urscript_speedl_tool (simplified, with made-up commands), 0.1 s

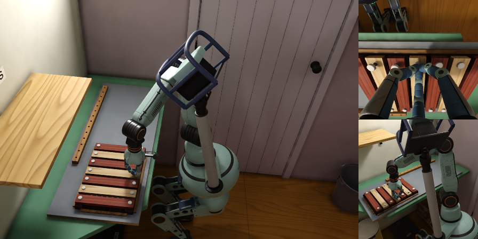R -118 1188 1007, 0 100 0, -56 0 -83, 0, tips 0 -4 146, 6 5 147, -5 5 147. Base. Camera 1262, 4 65 76, 100 -6 0

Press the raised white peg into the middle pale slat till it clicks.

speedl(in_tool([-0.058, -0.104, -0.066, -0.02, 0.01, -0.04]), a=5)
rq_move(241)
set_thumb([0.000, 0.000, 0.000])
set_index([0.000, 0.000, 0.000])
set_middle([0.000, 0.000, 0.000])
set_base([0.000, 0.000, 0.00])
